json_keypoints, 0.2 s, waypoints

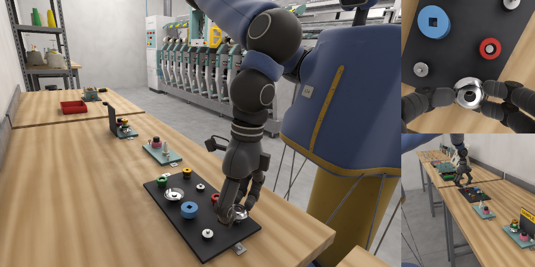R 581 306 38, 0 0 -100, -76 -65 0, 34, tips 0 -28 158, 15 28 159, -15 28 160. Camera 770 657 365, -25 -90 -36, -97 25 5
{"arm": {"points": [581.0, 305.8, 157.6, 601.0, 323.3, 37.5, 560.2, 288.3, 37.7], "thumb": [0.0, -28.2, 158.2], "index": [15.2, 28.1, 159.5], "middle": [-15.2, 28.0, 159.6]}}

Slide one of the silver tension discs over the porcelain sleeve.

{"arm": {"points": [585.7, 284.5, 187.6, 599.9, 296.5, 67.5, 570.5, 271.5, 67.7], "thumb": [0.0, -25.7, 157.7], "index": [15.2, 26.1, 159.5], "middle": [-15.2, 26.1, 159.4]}}
